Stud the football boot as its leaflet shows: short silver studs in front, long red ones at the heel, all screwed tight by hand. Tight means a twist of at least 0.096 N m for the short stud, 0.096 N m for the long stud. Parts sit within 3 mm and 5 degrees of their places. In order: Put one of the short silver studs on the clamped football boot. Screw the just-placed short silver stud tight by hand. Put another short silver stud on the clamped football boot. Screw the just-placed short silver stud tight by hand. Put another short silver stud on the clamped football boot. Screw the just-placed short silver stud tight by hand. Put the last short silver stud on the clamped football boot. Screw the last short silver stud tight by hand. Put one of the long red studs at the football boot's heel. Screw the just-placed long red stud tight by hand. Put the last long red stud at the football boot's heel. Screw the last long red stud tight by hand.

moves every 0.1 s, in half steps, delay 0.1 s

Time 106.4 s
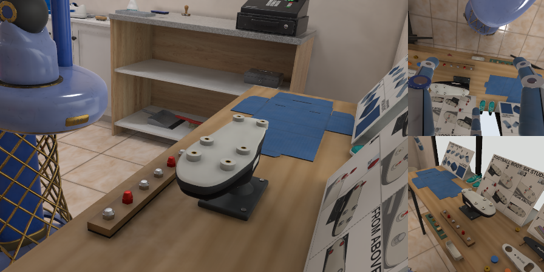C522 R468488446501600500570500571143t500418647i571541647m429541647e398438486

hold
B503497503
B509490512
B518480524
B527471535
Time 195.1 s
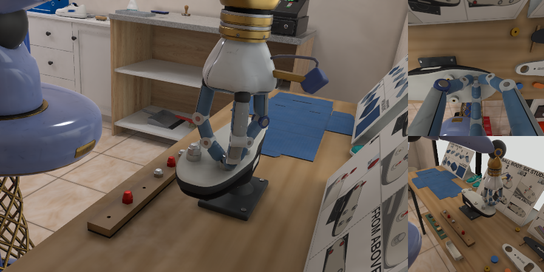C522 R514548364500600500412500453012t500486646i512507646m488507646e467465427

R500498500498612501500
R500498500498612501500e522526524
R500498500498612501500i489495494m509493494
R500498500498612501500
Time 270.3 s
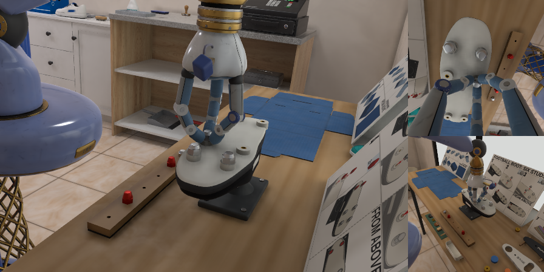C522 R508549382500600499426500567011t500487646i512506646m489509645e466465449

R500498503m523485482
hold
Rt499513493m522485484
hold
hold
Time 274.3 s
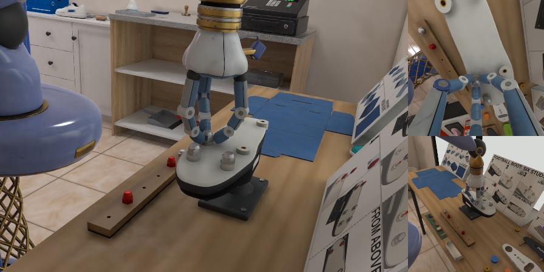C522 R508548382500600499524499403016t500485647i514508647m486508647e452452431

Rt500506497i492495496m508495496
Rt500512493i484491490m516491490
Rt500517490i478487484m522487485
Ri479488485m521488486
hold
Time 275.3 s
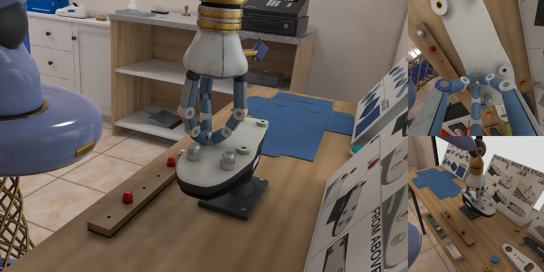C522 R508549382500600500518500402011t500488646i511507646m487507646e452452432

R500498500500528500500
R500498500500528500500
R500498500500526500500
R500498500500524500500i479492487m518486487
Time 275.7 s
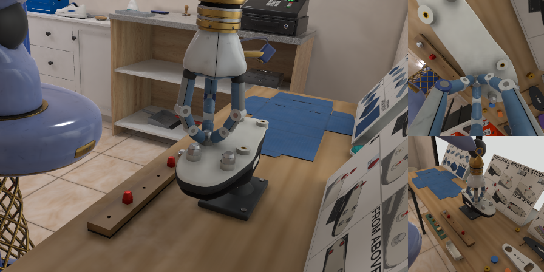C522 R507549382500600500498500400010t500488646i512505646m489509646e453453433

R500498500500522500500
R502498499500520500500m516484487
R502498499501518502500i477494486m515483487
R502498499501514502500
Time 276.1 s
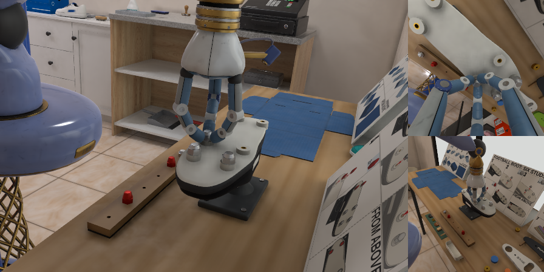C522 R507548382501600500482500402011t500488646i513503646m491510646e453453434

R502498499500508500500i477496486m515482487
hold
Ri476496487m514481487
hold
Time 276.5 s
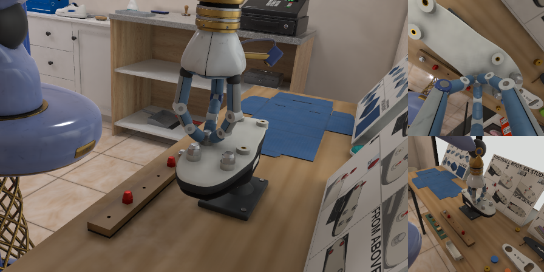C522 R507549382501600500475500403011t500488646i513504646m490510646e454453434

Rt500513493i482494490m513486490
Rt500505498i492499497m505494497
Rt500499500i500500499m500501500
Ri500501500m499501500
R500500500t500499499i501501499m499501499
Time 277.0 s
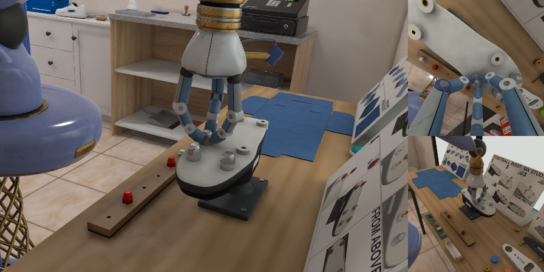C522 R508548382500600500475500403014t500486647i514504646m489511646e454453434

Rt500498499i501501499m499500499
Rt500495500i504503500m496501500
Rt500495500i504504500m494500500
Ri502504501
Ri501503501m497499501
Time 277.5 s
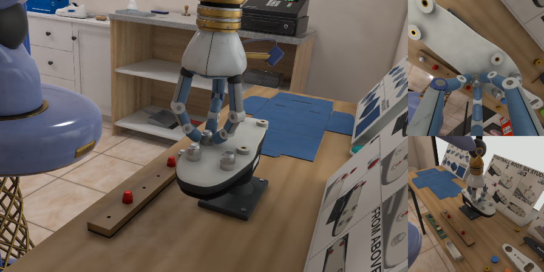C522 R508548382500600500475500403022t500481646i517507646m485512646e454453434

R500498500500496500500
R500490500500460500500
R498480501500416500500t500499501i500501500e486490488
R498466507500394500500
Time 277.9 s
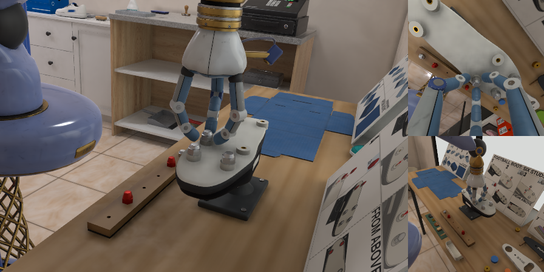C522 R508548382500600500487500401026t500480646i518510646m482511647e453452433

R497456518500390500500
R492464537501390502500
R487482557501390502500
R485494568503390500500
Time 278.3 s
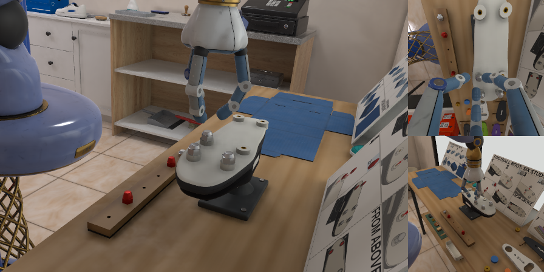C522 R507540387500600499563500422027t500479647i518511646m482511647e445448432

R485498571503390500500
R485498571501390502500
R485500571501390502500
R484500569503390500500
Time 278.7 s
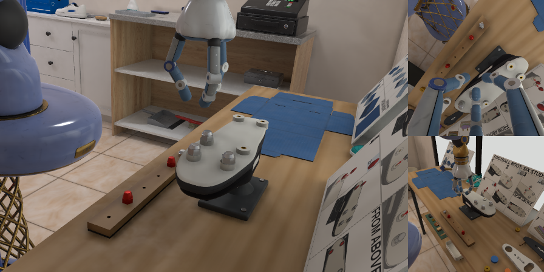C522 R503539402500600500600500494027t500479647i518511646m482511647e436444433

R484500569503390500500
R484502569501390502500
R484510569501390502500
R488526561503390500500
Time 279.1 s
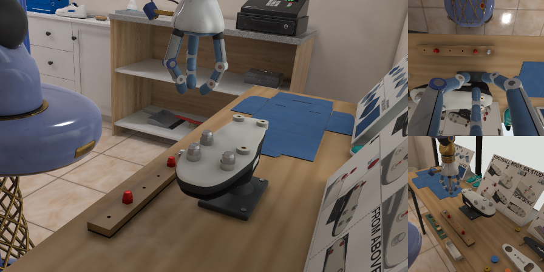C522 R500540417500600499572500569027t500479647i518511646m482511647e429441434

R489542550503390500500
R492556532503390500500
R495566517503390500500e532510505
R498570504502390499500
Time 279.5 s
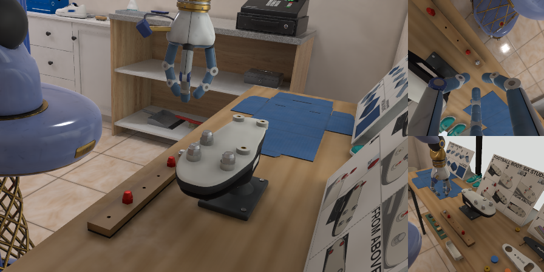C522 R498548428500600500498500600027t500479647i518511646m482511647e430441435

R498570501502390499500
R499566498500390500500
R500560500502394499500
R500546500502430499500
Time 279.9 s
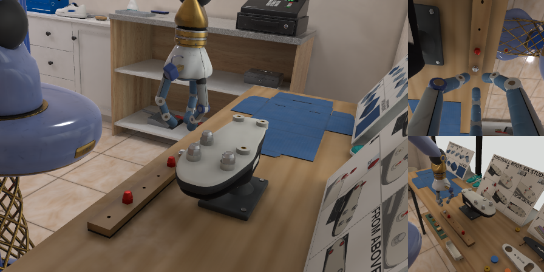C522 R498563428499600500425500566027t500479647i518511646m482511647e439445434

R499528498
R499512498499496498500
hold
hold
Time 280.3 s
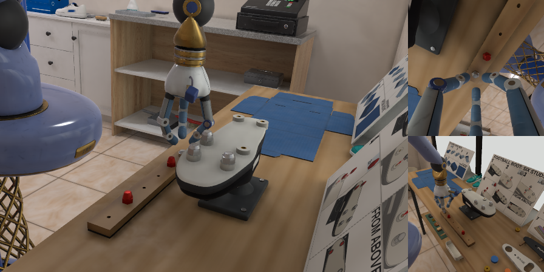C522 R498570428500600500408500540027t500479647i518511646m482511647e444447432

R502514499
R504530499
R504532499
R500526500
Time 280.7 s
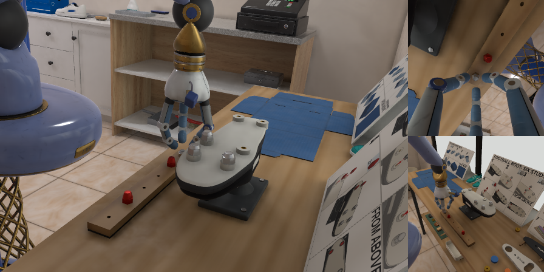C522 R498574428500600500408500540027t500479647i518511646m482511647e446448432

R500520500
R500514500
R500506500
hold
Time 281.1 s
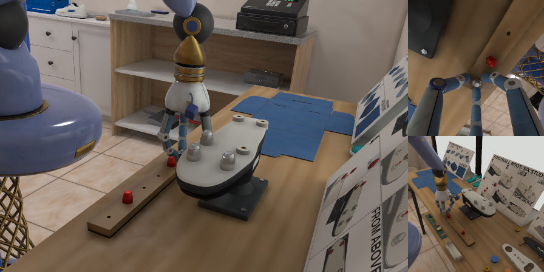C522 R498578428500600500408500540027t500479647i518511646m482511646e449450431

hold
Rt500506499i496498500m504497500
hold
Rt500505500i496498500
Rt500499500i496498500m504498500
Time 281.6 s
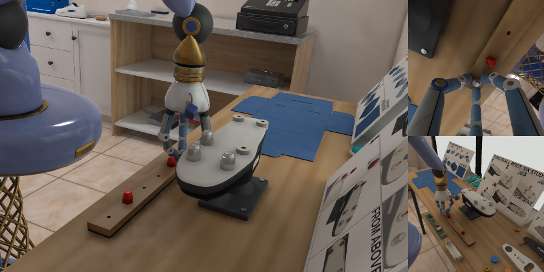C522 R498578428500600500408500540020t500483646i516509646m484509646e449450431

Ri496498500m504498500
Ri496498500m499500500
Rt500502499i498499499m502499499
Rt500506498i494497497m506497497
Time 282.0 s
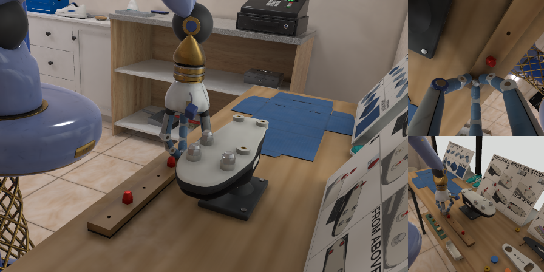C522 R498578428500600500408500540017t500482646i513507647m486507647e449450431

Rt500506498i494497497m508497497
Rm507497497
hold
hold
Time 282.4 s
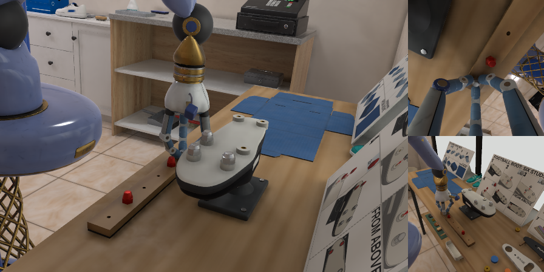C522 R498578428500600500408500540013t500486645i512507646m487507646e449450431

R500498500
R500488500
R500470500
R502450499500498500500
R500430500
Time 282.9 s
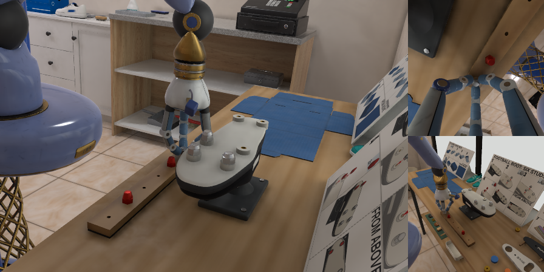C522 R498575428500600500408500540013t500486645i512507646m487507646e447449431

R500412500
R500402500500498500500
R502400499501496502500
R507402489
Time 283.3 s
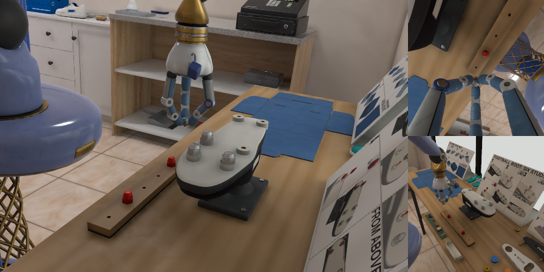C522 R498557428501600499408501539013t500486645i512507646m487507646e435443432

R513410472501498502500
R523430448
R532460425500498500500
R540486412
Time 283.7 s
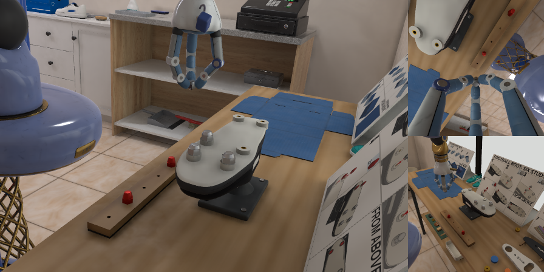C522 R501539423500600500407500537013t500486645i512507646m487507646e428441432

R541498411498498501500i494498497e542518451
R540502409498496501500e538524426
R540504406e531528414
R541504408e530534412
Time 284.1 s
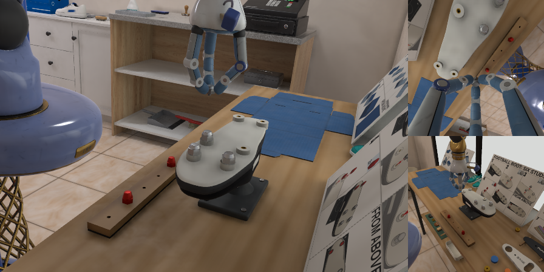C522 R509537404499600500406499535013t500486645i512507646m487507646e436445421

R541502408500498497500e527540412
R538502413e523544420
R531506429499498498500e520542435
R522508451e515534455
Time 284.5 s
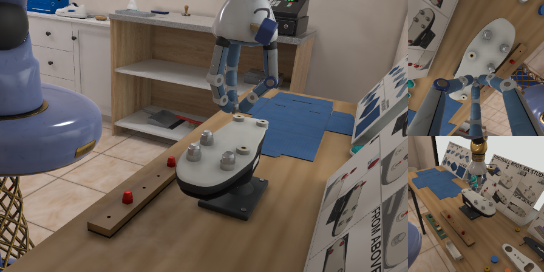C522 R518537384500600500406500534013t500486645i512507646m487507646e442453403

R513510474499498498500e508520475
R505510491e504508489
Re503502497
hold
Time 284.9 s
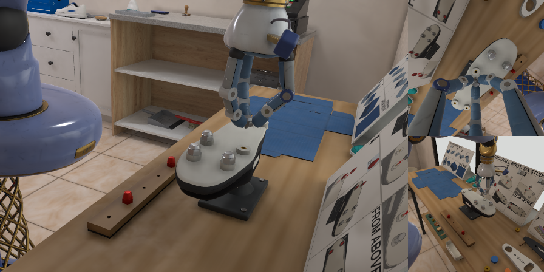C522 R521539377500600500406500533013t500486645i512507646m487507646e444459396

hold
R500516500
R499530498
R499530498
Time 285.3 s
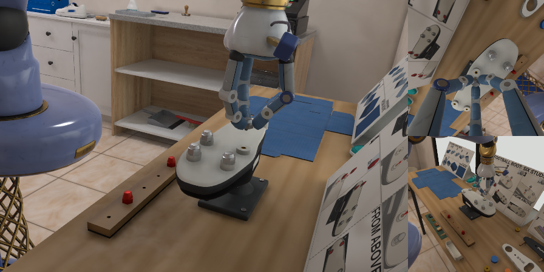C522 R521541377500600500406500533013t500486645i512507646m487507646e444459396

R500522500
R500516500
R500510500
R498506501
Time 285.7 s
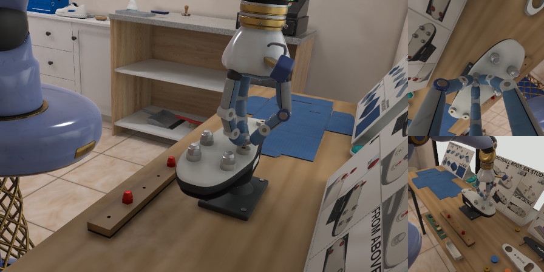C522 R521546376500600500406500533013t500486645i512507646m487507646e445460395

hold
R501500502m505498498
R504500502
R503500500
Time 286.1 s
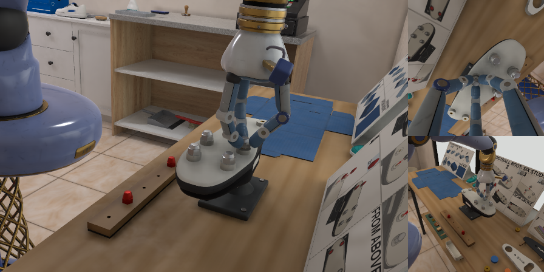C522 R521547376500600500406500533012t500486645i512507646m488507645e445460395

R500500497500502500500
R499500498500516500500i494497497
R500502500500534500500
R501502502500566500500
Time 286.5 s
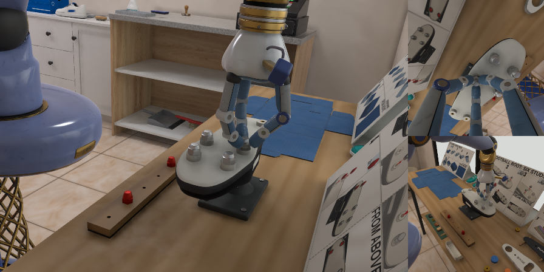C522 R521547376500600500407500537012t500486645i512507646m488507646e445460395

R501502502498596501500
R500502500498610501500
R500500500500614500500m504496498
R500502500500612500500
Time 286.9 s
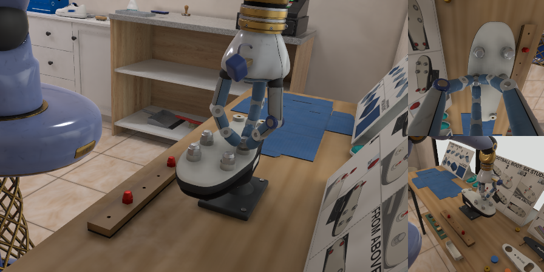C522 R521547376500600500447500585012t500486645i513506646m488508646e447459399

R500502500498612501500
R500500500498612501500
R500500500498612501500
R500502500500612500500
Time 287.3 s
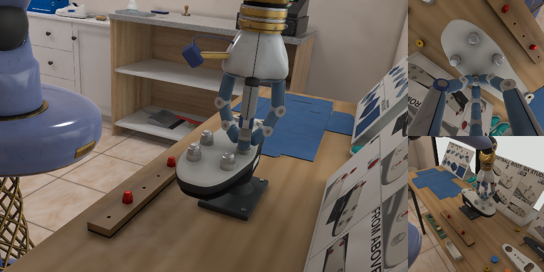C522 R521547376500600500528500596012t500486645i512506646m488507646e449457403

R500502500500612500500
R500500500498612501500
R500500500498612501500
R500502500500612500500i493499497
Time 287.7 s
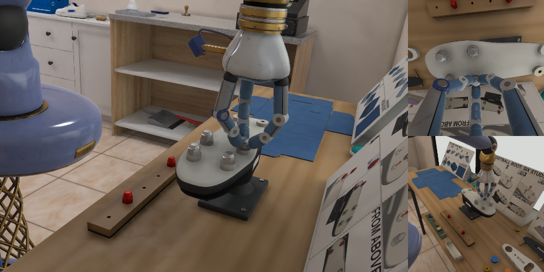C522 R521547376500600500590500543012t500486645i512506646m488507646e451457408

R500502500500612500500
R500500500498612501500
R500500500498612501500
R500502500498612501500
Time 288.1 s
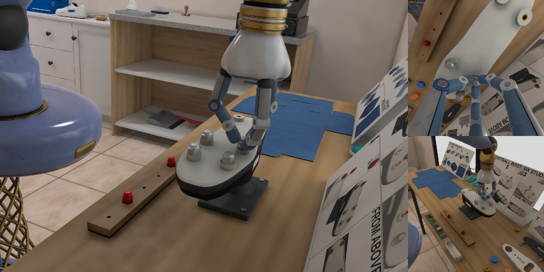C522 R521547376500600500592500462012t500486645i512507645m488507646e453457412

R500502500500610500500
R500502500499612498500
R498502501497612500500t501503499i495499498
R498500501498612501500
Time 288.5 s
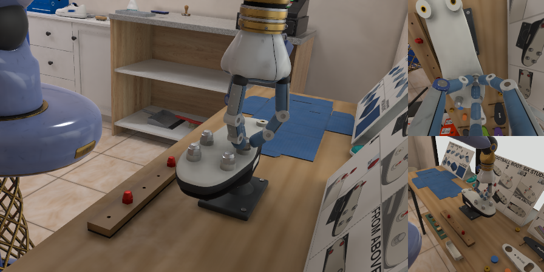C522 R521547376500600500534500406012t500486645i511507645m488507646e455457416

R500500500500612500500
R500502500500612500500t501502499i495498498m504496497
R500502500498612501500t501502499
R500500500498612501500t501502499
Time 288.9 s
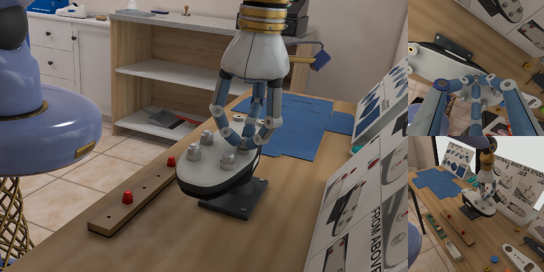C522 R521547376500600500452500412012t500486645i512507645m488507646e458458421

R500500500498612501500t501502499
R500502500498612501500
R500502500498612501500t501503499m504497498
R500500500499612498500t501503499
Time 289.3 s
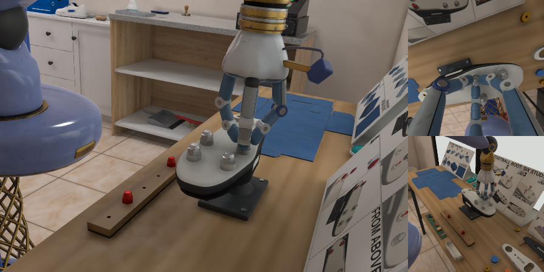C522 R521547376500600500403500477012t500486645i512507646m488506645e461460425

R500500500499608498500t501503499
R500500500498590501500t501502499
R500502500500570503500e524520530
R497506500501564502500t501503499i495498498e550550560
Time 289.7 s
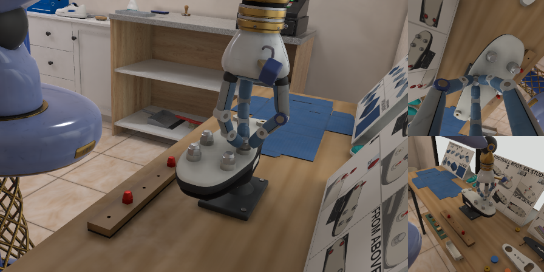C522 R521547376500600500414500551012t500486645i512507646m488506645e463461429

R500500500500552500500t501503499e563572575
R503492500497526500500t501503499e543554550
R502490499t501503498i496498498e518524522
R500494500t500502499i496497498m504499499e505508503
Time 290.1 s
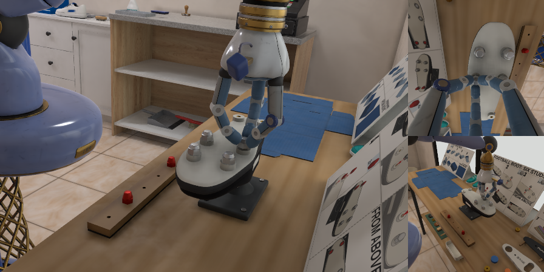C522 R521546376500600500437500578009t500487645i510507645m489505644e473472441

Ri498498499e503504500
R500500500i498498499
hold
hold
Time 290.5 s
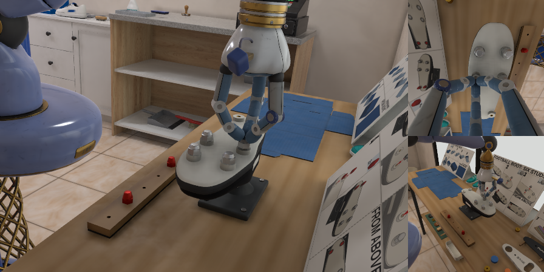C522 R521545376500600500437500578004t500489644i508505644m492504644e474473442

Rm502500499
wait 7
Rt500499501i500499500m500501500
Rt500495502i505503502m495503502
Rt500492502i508505502m492505503
Ri509505503m492505503
Rt500496501i505503501
R500500500500496500500
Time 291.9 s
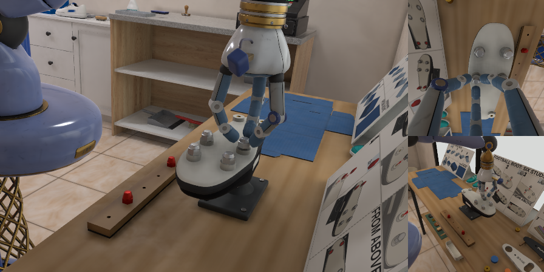C522 R521545376500600499437500578020t500482646i516509646m485509646e474473442

R500500500500458500500m499501500
R500500500502414499500
R499502498502392499500
R500502500500388500500
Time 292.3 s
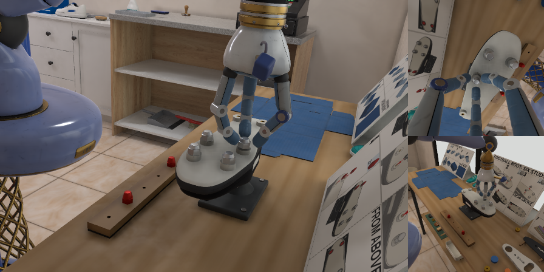C522 R521546376500600500411500545023t500481647i517510646m483510647e472471440

R500500500500388500500
R498500501500388500500e486482483
R498502501502390499500
R500502500502390499500
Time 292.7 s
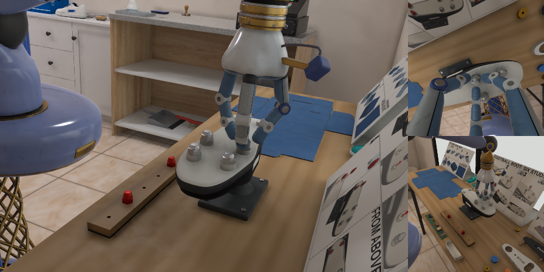C522 R521546376500600500407500464023t500481647i517510646m483510647e468466436

R500502500500388500500
R500500500500388500500
R500500500502388499500
R500502500502388499500e488490482
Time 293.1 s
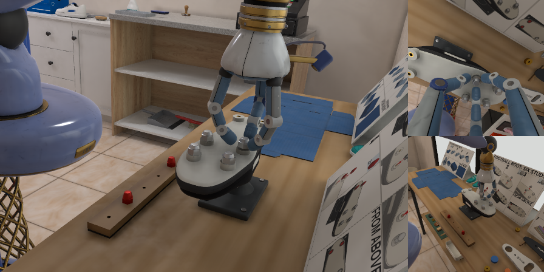C522 R521547377500600500464500407023t500481647i517510646m483510647e465462431

R500502500502388499500
R500502500500388500500
R500500500500388500500
R500500500503388500500
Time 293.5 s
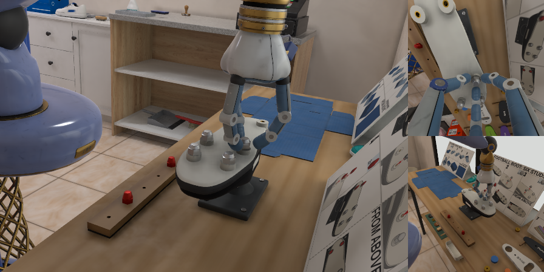C522 R521547376500600499545499411023t500481647i517510646m483510647e462460427

R500500500503388500500
R500500500502388499500
R500500500500388500500
R500500500500388500500
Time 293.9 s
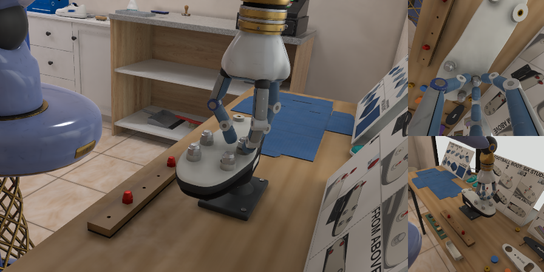C522 R521547377500600500597500474023t500481647i517510646m483510647e459458422

R500500500502388499500e492496483
R500498500502388499500
R500500500500388500500
R500500500500388500500
